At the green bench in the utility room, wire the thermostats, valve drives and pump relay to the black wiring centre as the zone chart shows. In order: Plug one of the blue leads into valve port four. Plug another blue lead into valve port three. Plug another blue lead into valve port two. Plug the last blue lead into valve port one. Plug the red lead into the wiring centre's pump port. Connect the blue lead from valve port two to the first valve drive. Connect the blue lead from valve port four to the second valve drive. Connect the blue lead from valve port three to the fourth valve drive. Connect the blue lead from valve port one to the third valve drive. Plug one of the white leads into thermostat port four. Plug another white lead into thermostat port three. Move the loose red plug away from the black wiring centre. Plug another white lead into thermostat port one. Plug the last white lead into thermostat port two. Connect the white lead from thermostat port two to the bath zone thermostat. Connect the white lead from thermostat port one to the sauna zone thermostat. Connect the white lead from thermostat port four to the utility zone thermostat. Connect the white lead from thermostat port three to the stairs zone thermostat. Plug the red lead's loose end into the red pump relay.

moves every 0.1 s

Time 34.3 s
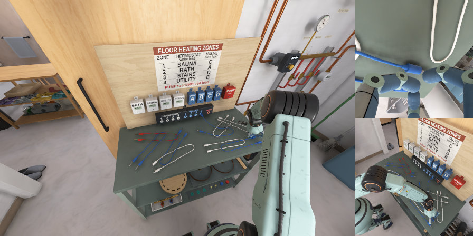C542 R636659388541590513585457529016t500503627i519511633m481511633e577550319

Rt500517486
Rt500515485
Rt500514483
Rt500512485
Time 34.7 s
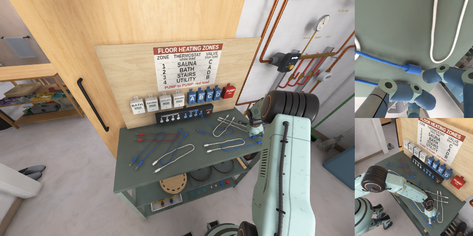C542 R636659388541590513585457529028t500522608i519511633m481511633e577550319

hold
hold
R500507501501502500500
R501514501501504500500t500500501
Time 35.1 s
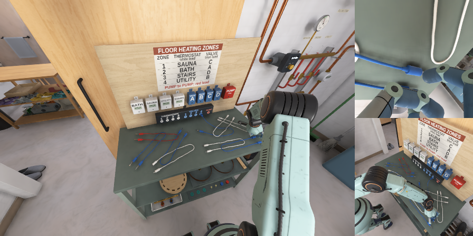C542 R636661388542590513586456527032t500528601i519511633m481511633e577550320

R501516501500503500500
R500514500500502500500
R500512500t500500501
R500510500
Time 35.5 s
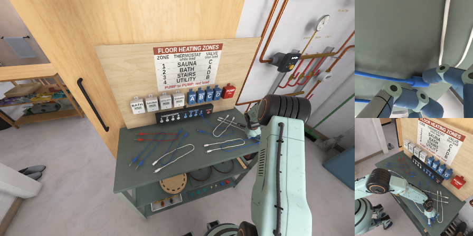C542 R636667388542590512587456525032t500528602i519511633m481511633e578555322

hold
R500502500
hold
hold
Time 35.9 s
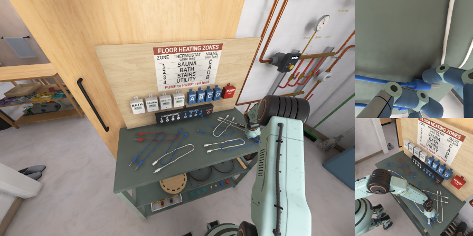C542 R636668388542590512587456525032t500528603i519511633m481511633e578555322

Ri494496502m507496502
hold
Ri492495499m508495499
Ri490494496m510494496
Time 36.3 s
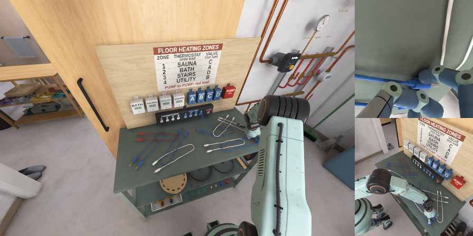C542 R636668388542590512586456525024t500528603i514508635m487507634e578555322

Ri490494495m510494495
Ri491495496m509496496
Rt500500498i492497496m509498496
Rt500500497
hold
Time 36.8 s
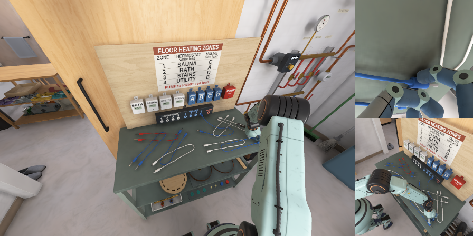C542 R636668388542590512586456525021t500528602i513506634m488505634e578555322

hold
R500496500
R500491500
R500486500
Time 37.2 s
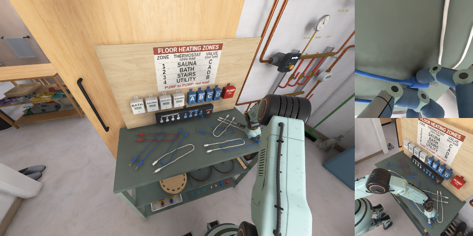C542 R636666388542590512587456525021t500528600i514505634m488504634e578554322

R500484500
R500485500
R500488500
R500492500
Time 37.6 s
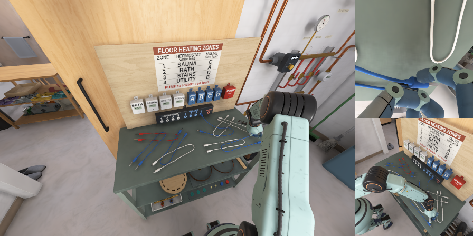C542 R636660388542590512587456525021t500528600i514505634m488504634e577551320

hold
hold
hold
R492498499500497500500
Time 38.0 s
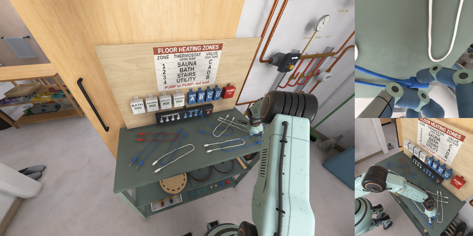C542 R636659388542590512586456525021t500528600i514505634m488504634e577550319

R482496498500493500500
R470492497500489500500
R462490496500486501500
R459489495500484501500
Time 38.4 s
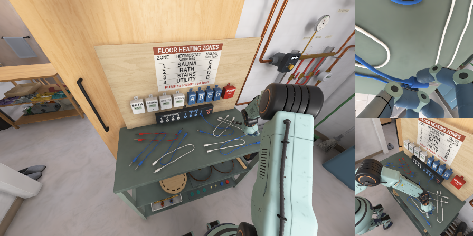C542 R622655387539590520581456540021t500528600i514505634m488504634e571543316

R458490495499484501500
R458490495499484501500
R458490496499484501500
R458489496499484501500
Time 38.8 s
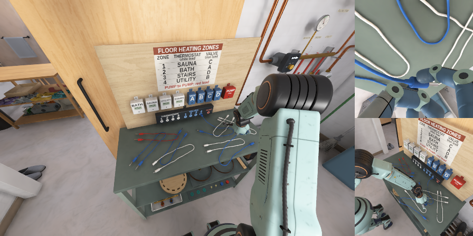C542 R605651385533590527570457557021t500528600i514505634m488504634e562534310

R459490496499484501500
R459490496499484501500
R458490495499484501500
R458489495499484502500
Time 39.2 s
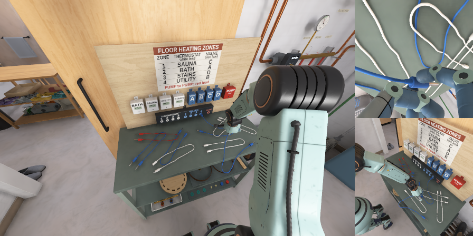C542 R585646384525591534552458574021t500528600i514505634m488504634e555528305

R458489496499483502500
R457490499499483501500
R459492503499483501500
R460494510499482501500
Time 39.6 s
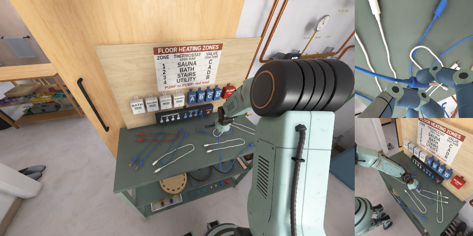C542 R569642384516592537535460585021t500528600i514505634m488504634e550524300

R463496519499481501500
R469499527499481501500
R474502533499482501500
R477503537500483501500
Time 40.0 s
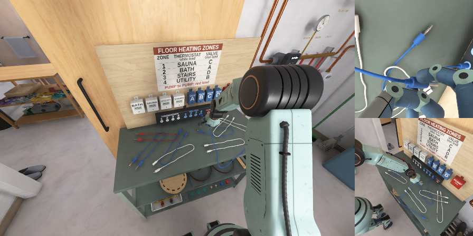C542 R553642397503592538507461592021t500528600i514505634m488504634e547528305

R479504538500484501500
R480504539500484500500
R480505538500484500500
R481508536500485501500
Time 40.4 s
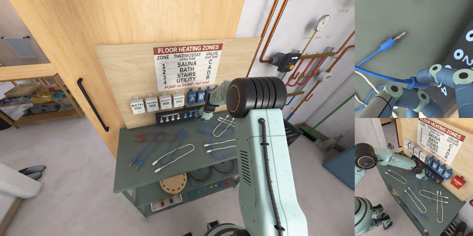C542 R544644413494593537486463592021t500528600i514505634m488504634e546538315

R484512531500487501500
R489519523500491500500
R494523514501495500500
R497524507
